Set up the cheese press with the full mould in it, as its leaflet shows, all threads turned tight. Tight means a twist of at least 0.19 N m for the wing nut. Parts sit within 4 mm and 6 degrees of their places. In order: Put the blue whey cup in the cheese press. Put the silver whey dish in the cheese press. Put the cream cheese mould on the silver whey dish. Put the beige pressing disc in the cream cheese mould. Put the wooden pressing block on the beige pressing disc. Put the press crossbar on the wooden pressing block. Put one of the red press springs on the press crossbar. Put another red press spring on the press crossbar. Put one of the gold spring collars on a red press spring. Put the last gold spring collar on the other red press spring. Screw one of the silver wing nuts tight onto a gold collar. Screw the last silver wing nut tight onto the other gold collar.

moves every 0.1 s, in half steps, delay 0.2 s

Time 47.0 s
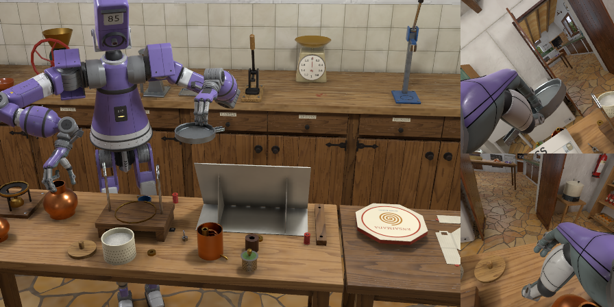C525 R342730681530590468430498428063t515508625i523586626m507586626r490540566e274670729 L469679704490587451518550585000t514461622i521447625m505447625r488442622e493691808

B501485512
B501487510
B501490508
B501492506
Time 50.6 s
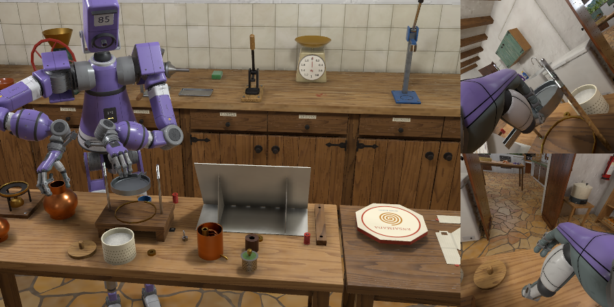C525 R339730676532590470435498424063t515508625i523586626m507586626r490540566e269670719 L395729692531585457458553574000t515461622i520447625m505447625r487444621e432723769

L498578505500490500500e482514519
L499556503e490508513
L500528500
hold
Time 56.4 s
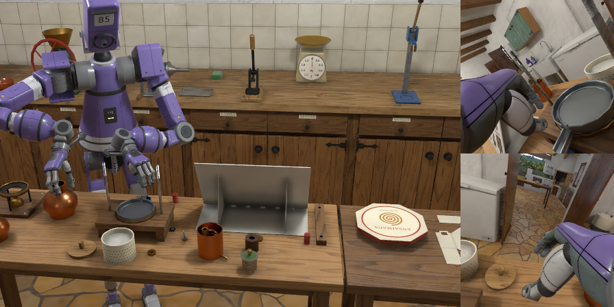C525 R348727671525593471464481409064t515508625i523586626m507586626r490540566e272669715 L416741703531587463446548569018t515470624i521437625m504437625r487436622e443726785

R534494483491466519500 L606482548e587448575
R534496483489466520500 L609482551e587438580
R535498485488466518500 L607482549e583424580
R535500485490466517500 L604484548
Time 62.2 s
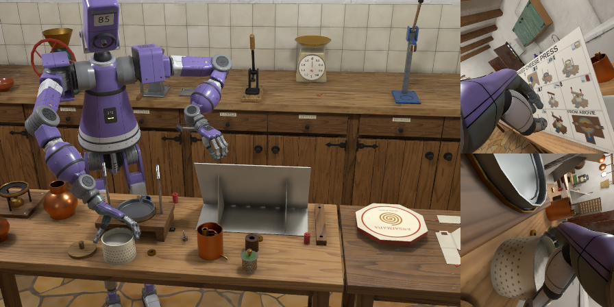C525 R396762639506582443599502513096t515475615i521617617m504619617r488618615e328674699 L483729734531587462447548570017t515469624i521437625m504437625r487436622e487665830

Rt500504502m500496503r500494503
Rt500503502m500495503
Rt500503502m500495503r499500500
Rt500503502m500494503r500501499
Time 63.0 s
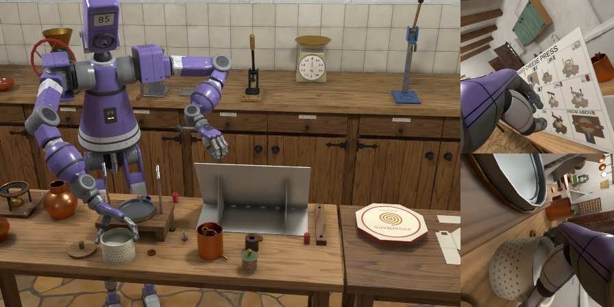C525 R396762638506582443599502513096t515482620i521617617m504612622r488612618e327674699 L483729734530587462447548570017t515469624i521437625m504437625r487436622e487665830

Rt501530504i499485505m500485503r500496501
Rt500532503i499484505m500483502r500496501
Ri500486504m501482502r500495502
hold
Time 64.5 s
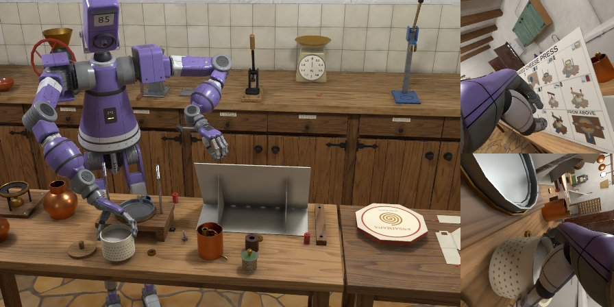C525 R396756638506582443599502513096t517492623i522611620m504611623r488610620e326668698 L483729734531587462447548570017t515469624i521437625m504437625r487436622e487665830

R499498503
hold
R498494501
R496482506t493526501r501493502
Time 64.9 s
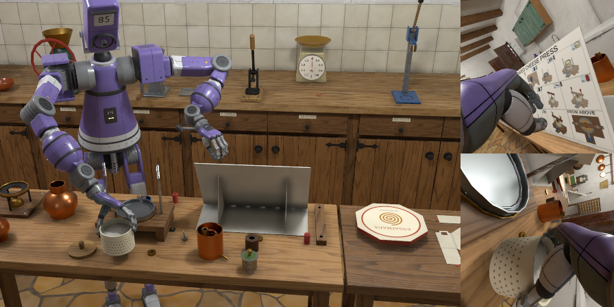C525 R396752639506582443599502513096t517492623i521612619m504612623r488611620e326664697 L483729734530588462447548570017t515469624i521437625m504437625r487436622e487665830

R493462509498504501500
R489436516498506501500
R485418522500508500500
R487404530499510498500
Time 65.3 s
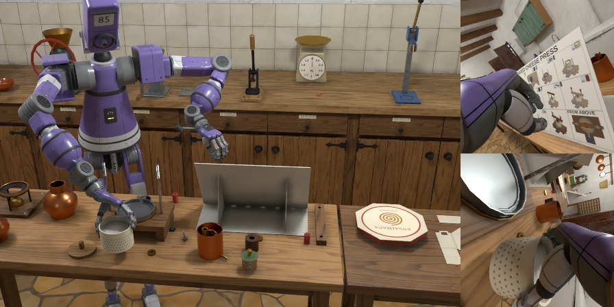C525 R396748639505582443599502512096t517492623i522611619m504612623r488610620e324660697 L483729734530587462447548570017t515469624i521437625m504437625r487436622e487665830

R492402536500510500500
R504402549498510501500
R516408556498510501500
R531426567500510500500t493525501m501479502e515430524
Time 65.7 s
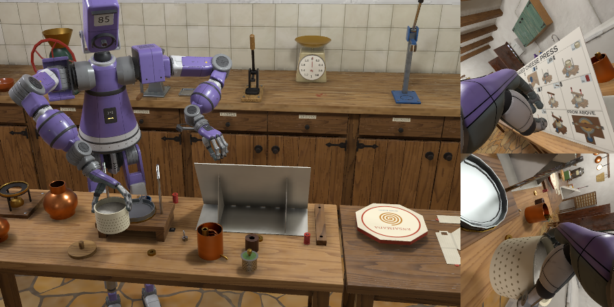C525 R393730645502581442600502505096t516492623i522611619m504612623r488611620e319642699 L483729734531587462447548570017t515469624i521437625m504437625r487436622e487665830

R545440574500510500500e514454518
R550470585498510501500e512492503
R549494592498510501500e510530489
R533532586498510501500e504570474
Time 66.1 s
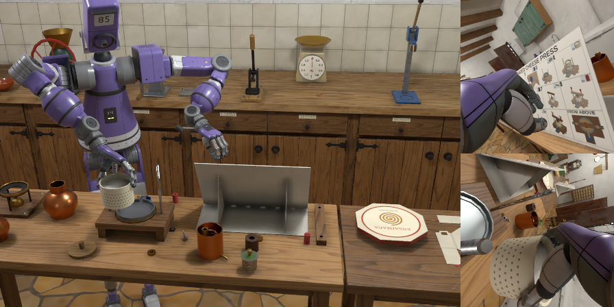C525 R398715658497581441600502498096t516492623i522611619m504612623r488611620e321627703 L483729734530588462447548570017t515469624i521437625m504437625r487436622e487665830

R519560573500510500500e510584474
R506578559500508500500e517582479
R505572546497506499500e526570489
R500566530e521558493
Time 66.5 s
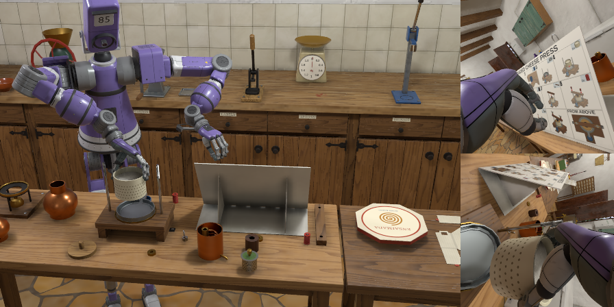C525 R405721675492581441599503490096t515492623i522611619m504612623r488611620e323639699 L483730734530588463447548570017t515469624i521437625m504437625r487436622e487665830

R501550517e514542496
R500526504e506522499
R499508503500500500500t494524502m501478503r500492502e504508500
Re502500499
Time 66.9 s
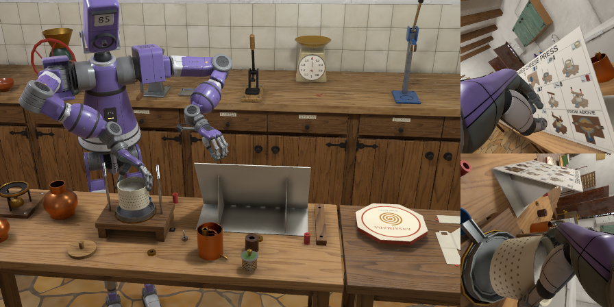C525 R406734682490580441599503487096t515492623i522611619m504612623r488611620e327651698 L483729734530588462447548570017t515469624i521437625m504437625r487436622e487665830

hold
hold
hold
R501498502
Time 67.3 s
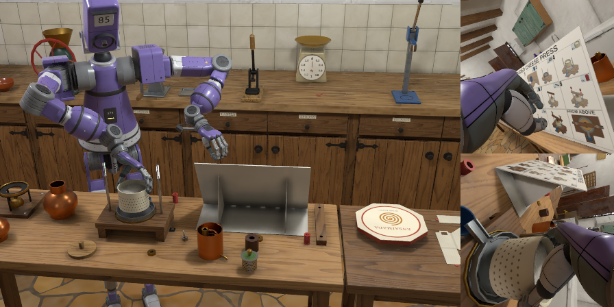C525 R406736682490580441599503487096t515491623i522611620m504611624r488610620e327652697 L483730734530588462447548570017t515469624i521437625m504437625r487436622e487665830

R501504502
R501514502501500497500
R501522502500500496500
R501524502t495524502i498487503
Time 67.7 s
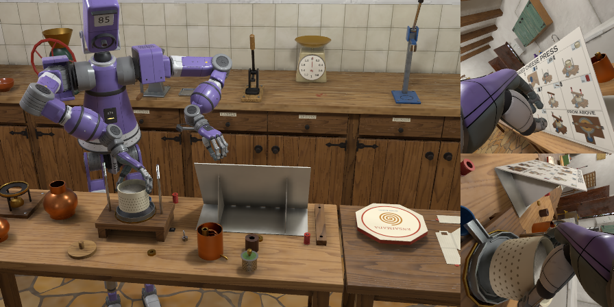C525 R406736682490580441599503487096t515491623i522610620m504611624r488610620e327652697 L483729734530587462447548570017t515469624i521437625m504437625r487436622e487665830

R501520502
R501514502
R500506500e494516501
R500504500e490520502
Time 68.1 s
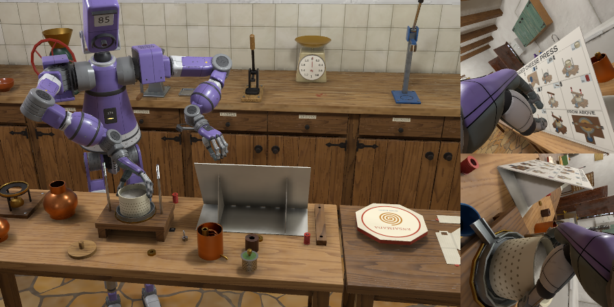C525 R406742682492580441599501487096t515491623i522610620m504611624r488610620e327658697 L483729734530588462447548570017t515469624i521437625m504437625r487436622e487665830

R500502500e492516501
hold
hold
R499498503
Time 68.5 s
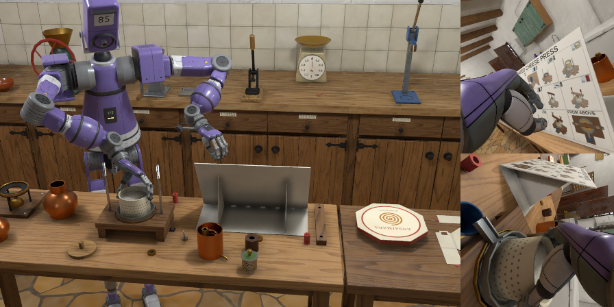C525 R406743682492580441599501487096t515491623i522610620m504611624r488610620e326661697 L483729734531587462447549570017t515469624i521437625m504437625r487436622e487665830

hold
R501500502t498513502i499493502m501488502r500496501
R503500501t500501500i500499500m500499500r500499500
R504498500t500499500i500501500m500501500r500501499
Rt500498500i500501499m500501499r500501499
Rt500498500i500502498m500502498r500502499
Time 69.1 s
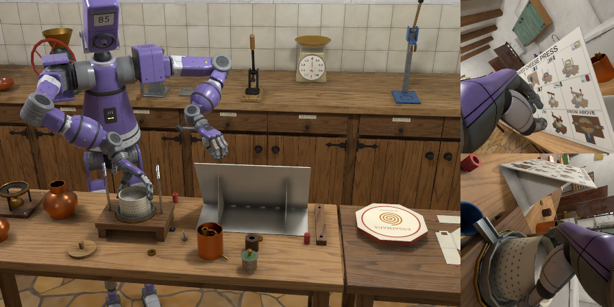C525 R406743682492580441599501487096t515490623i521611619m504612624r488611620e326661697 L483729734531587462447548570017t515469624i521437625m504437625r487436622e487665830

Ri500503498m500502498r500503498
Rt500495498i500511493m500506495r500508495
Rt499488493i500514491m500508494r500509494
Rt500486491i500512492m500505496
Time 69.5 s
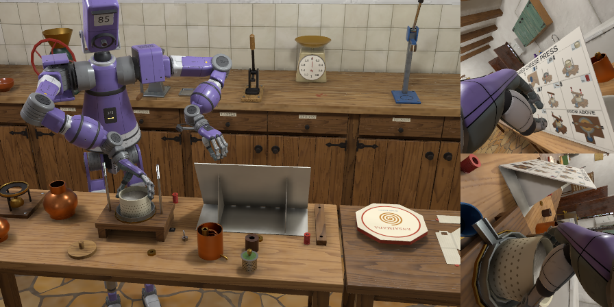C525 R407743682492580441599501487096t515485622i522613618m504614622r488613618e326661697 L483729734531587462447548570017t515469624i521437625m504437625r487436622e487665830

Rt499492494m500501499r500502499
R500498500t500499498i499501500r500498501
R500482500t500503501i499498502
R500462500i500496503r500499501
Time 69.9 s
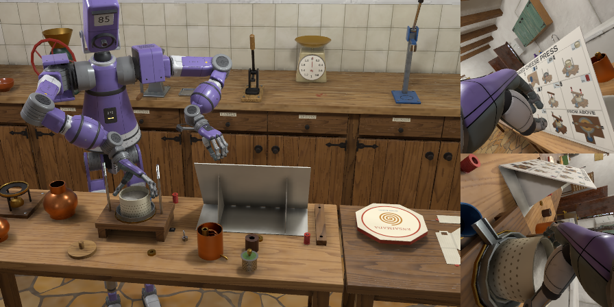C525 R407743682492580441599501487096t515472614i522627609m504620617r487621613e326661697 L483729734530588462447548570017t515469624i521437625m504437625r487436622e487665830

R497440488502502499500t500501501i500496504
R496426471504506498500i500496504e483440501
R493432444506516493500i500495504e482448504
R489454420510528489500i500495503e482470504
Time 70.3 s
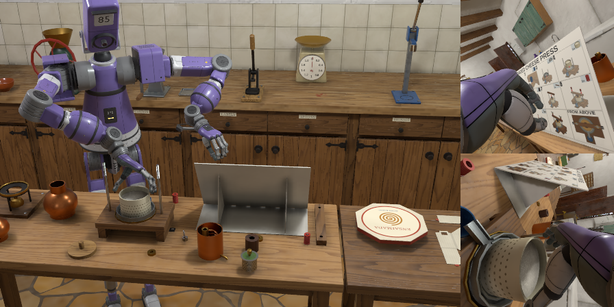C525 R407736681492580441599501487096t515475615i521624612m504619618r488620614e324656697 L483729734530587462447548570017t515469624i521437625m504437625r487436622e487665830

R486472408514534487500e486488502
R484478404514534487500i500498501e491496500
R474480405511534486500e487498499
R461484410511536486500
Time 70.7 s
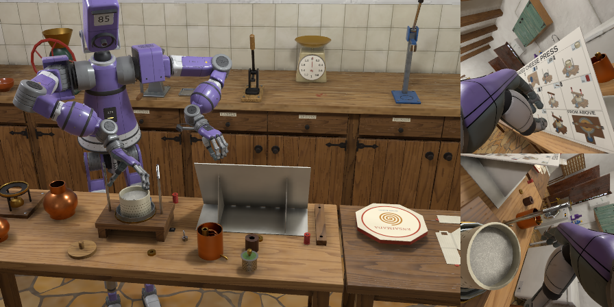C525 R404726667488585449595496470096t515475616i521619616m504619618r488620614e321649698 L483729734531587462447548570017t515469624i521437625m504437625r487436622e487666830

R444488422511536486500
R430494435513534485500
R419498450513534485500e450502505
R410500463512536488500e442500508
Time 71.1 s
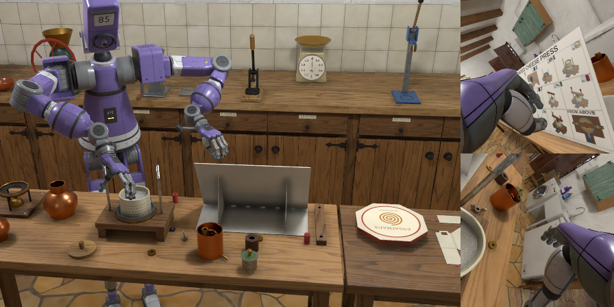C525 R395723647484591462582491444096t515475616i521618616m504619618r488620614e314650698 L483729734530587462447548570017t515469624i521437625m504437625r487436622e487665830

R405502478512534488500e435502511
R405508487512534488500e432506514
R401510489513536485500e431506517
R404516494514534487500e436510519
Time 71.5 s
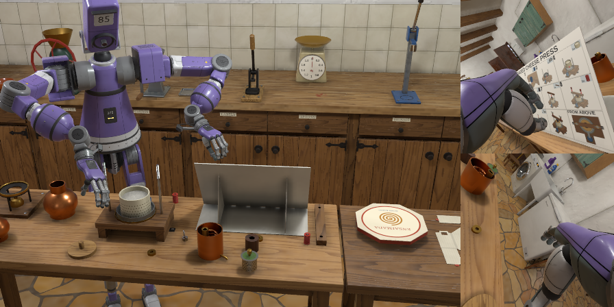C525 R379723641485595473567490427096t515475616i521618616m504619618r488620614e305650699 L483729734530588462447548570017t515469624i521437625m504437625r487436622e487665830

R410530498514534487500e443518518
R418544501512536488500e453524518
R453566507512534488500e483534505
R490580511512534488500e513542494
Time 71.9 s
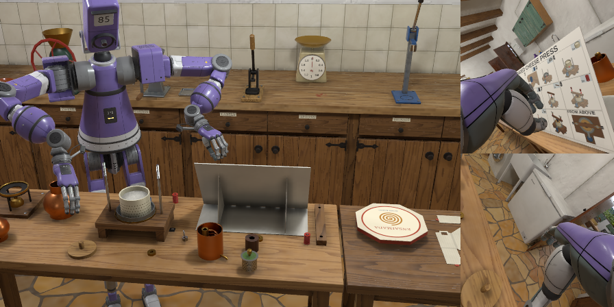C525 R359726640490598486545492411096t515475616i521618616m504619618r488620614e291652703 L483729734530587462447548570017t515469624i521437625m504437625r487436622e487665830

R517592514514534487500e535550485
R526586510510530489500e544550485
R525574507508520492500e539544490
R519554505e530532494
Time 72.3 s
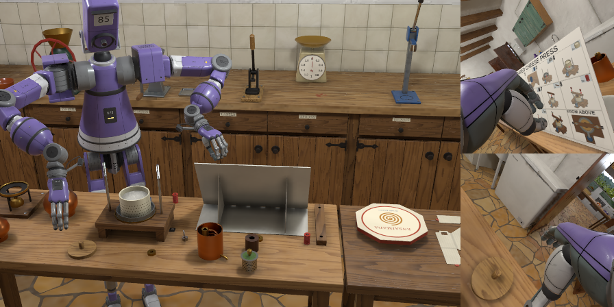C525 R354742643497600497522498402096t515475616i521618616m504619618r488620614e292660703 L483729734531587462447548570017t515469624i521437625m504437625r487436622e487665830

R511534504
hold
hold
R500500500
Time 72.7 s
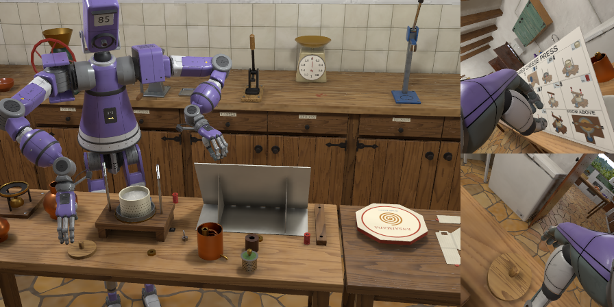C525 R358755644500600501513501401096t515475616i521618616m504619618r488620614e299668701 L483729734530588462447548570017t515469624i521437625m504437625r487436622e487665830

hold
Rt500501500i500499501m500499500r500499500
Rt500504503i501495504m501497502r500486504
Rt500508506i502489507m502492505r500445497
Rt501511506i503490506m502489506r501428473
Rt503509505i502492505m501490506r502441450
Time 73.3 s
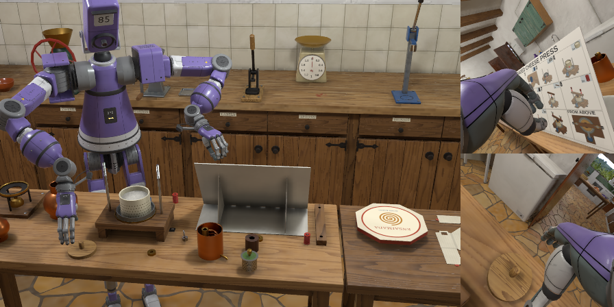C525 R358755644500600500513500401096t515476616i521617617m504618618r488616615e299668701 L483729734530587462447548570017t515469624i521437625m504437625r487436622e487665830

Rt500506502m501494503r502473456
hold
hold
Rr500500498
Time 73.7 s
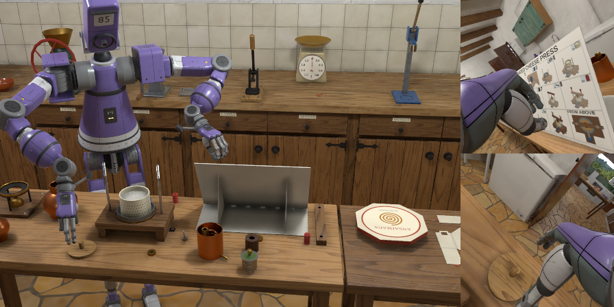C525 R358755644500600500513500401096t517487623i524606624m506607625r489541573e299668701 L483729734530587462447548570017t515469624i521437625m504437625r487436622e487665830

hold
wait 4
R503508501t500510501i500492501m500495500
R504516500t500516501i500486501m500489500
R507520501t500517501i500486500m500487500
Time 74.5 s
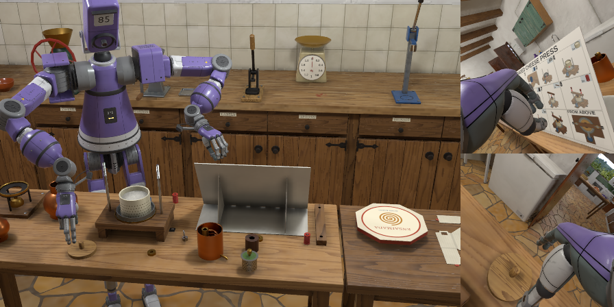C525 R358755644500600500513500401096t515488623i524605624m507606625r490540567e299668701 L483729734530587462447548570017t515469624i521437625m504437625r487436622e487665830

R506518499t500515500i500488500m500487500
R504518500t500514500i500488500m500488500
R505518502t500513500i500487500m500488500
R507518501t500512500i500488500m500488500
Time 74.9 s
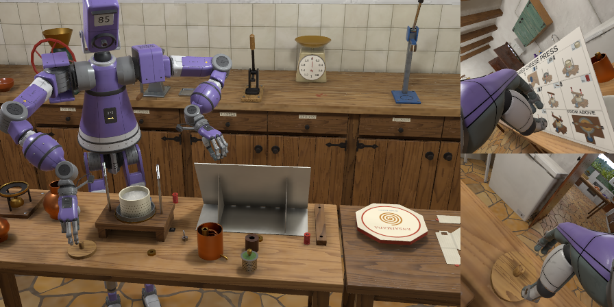C525 R360759644500600500513500401066t515508624i524588625m506591625r490540567e301670701 L483729734530587462447548570017t515469624i521437625m504437625r487436622e487665830

R507518501t500509500i500489500m500488500
R506518499t500501500i500495500m500488500
R506518499t500501500i500496500m500495500
R506518499t500502500i500498500m500496500
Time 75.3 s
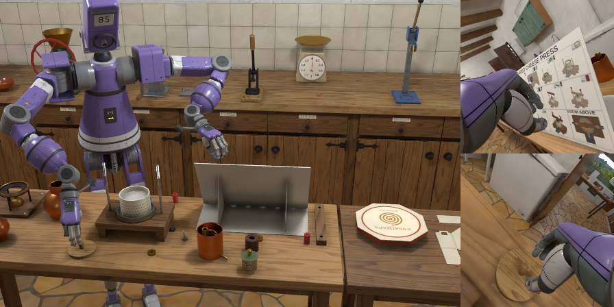C525 R361762644500600501513501401038t515522624i524573625m506576625r490540567e303673701 L483729734530587462447548570017t515469624i521437625m504437625r487436622e487665830

R505518502
R505518502t500501500r500500499
R507516501t500506499i499496499m500495499r500500497
R504512500t500503500i500495500m500496500r501500500
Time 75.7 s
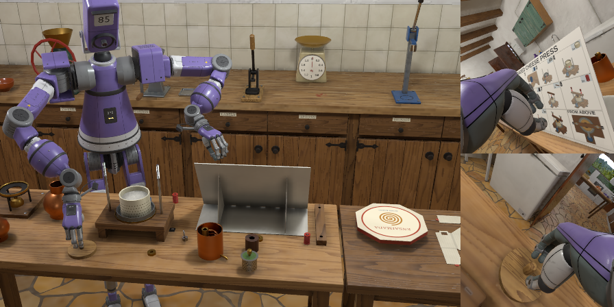C525 R362766644500600500513500401032t515523624i524570625m506570625r490540567e305675701 L483729734530587462447548570017t515469624i521437625m504437625r487436622e487665830

R502508499t500503500m500496500r500500501
Rt500502501i500497501m500496501
Rt499503500i500496500m500496500
Rt499503500i500495500m500495500
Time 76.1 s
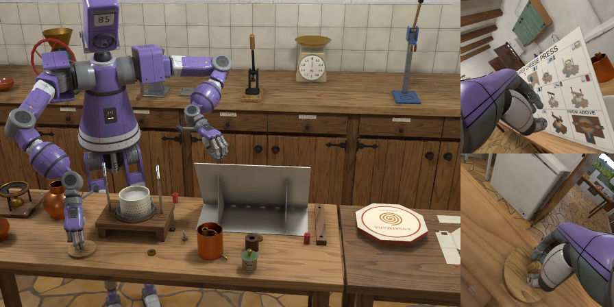C525 R363769644500600500513500401024t516527624i524565625m506566625r490540566e306677701 L483729734530587462447548570017t515469624i521437625m504437625r487436622e487665830

Rt500504500i500494500m500495500
Rt500504500i500495500m500495500
Rt500504500i500494500m500495500
Rt500499500i500499500m500495500
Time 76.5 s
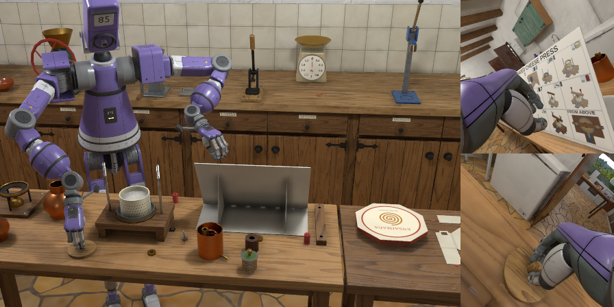C525 R363769644500600500513500401015t515530624i524560626m506560625r490540566e306677701 L483729734530587462447548570017t515469624i521437625m504437625r487436622e487665830

Rt501507498i499496498m500497498r500500499
Rt502515495i499494497m499495497r500500497
R500498500t502522492i498491496m499493495
R500482500t502520493r500500497e497482497
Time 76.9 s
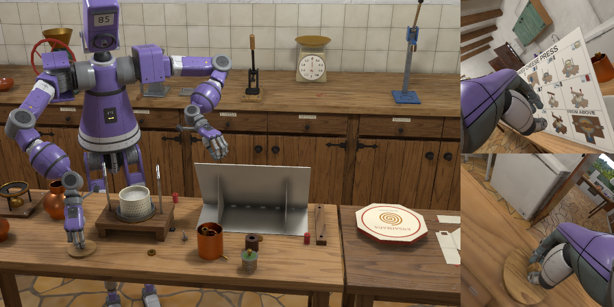C525 R363769644500600500513500401012t515531624i524557625m507557625r490540566e306677701 L483729734530587462447548570017t515469624i521437625m504437625r487436622e487665830

R500462500i498490497r500500497e489470496
R500450500t502518494e483466496
R500450500r500500497e484470498
R500464500e488478498
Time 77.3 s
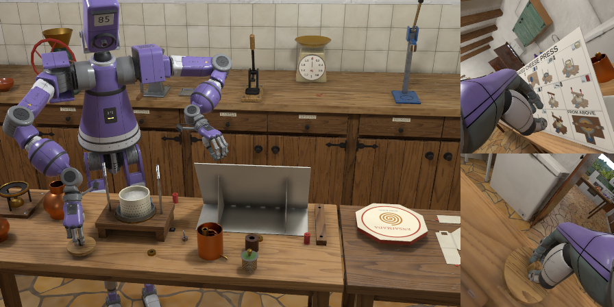C525 R363764644500600500513500401010t515533623i524558625m506557624r490540562e305674701 L483729734531587462447548570017t515469624i521437625m504437625r487436622e487665830

Ri498489496m500492497r500501497
hold
hold
R502480499r500501498
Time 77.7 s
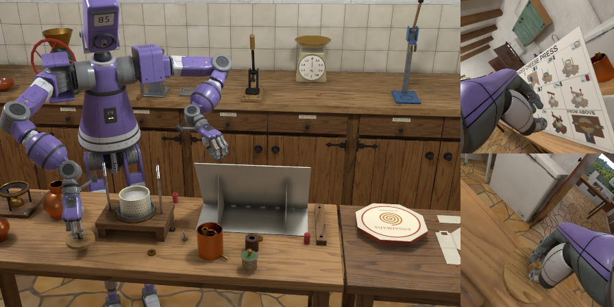C525 R363758645500600500513500401009t515533624i525558626m506557625r490541559e303670700 L483729734530588462447548570017t515469624i521437625m504437625r487436622e487665830

R503456497
R509428490499496498500
R516414487499492498500r500501499e490452498
R527402486499490498500e498446496
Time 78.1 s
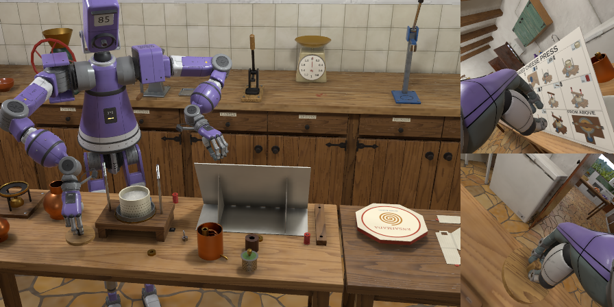C525 R363752644500600500513500401009t515534624i525558626m506557625r490542557e302668700 L483729734530587462447548570017t515469624i521437625m504437625r487436622e487665830

R538402492499490498500e507448497
R556412508499488498500e518456496
R571430528497488499500e528466494
R583448549497488499500e536474493
